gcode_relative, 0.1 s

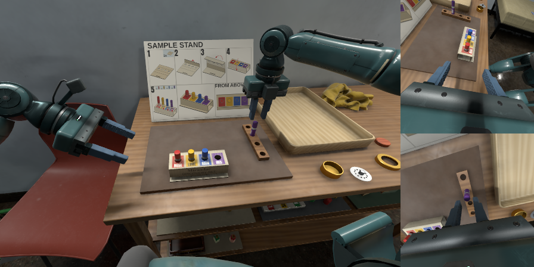R 481 -337 109, 0 0 -100, -21 -98 0, 27. L 444 53 125, -17 -78 -60, -98 20 2, 75. Base. Head -18 40. Camera 110 -26 409, 73 -24 -64, -31 -95 0

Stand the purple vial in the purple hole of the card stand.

T1 G91 G1 X0.0 Y-0.1 Z-9.0
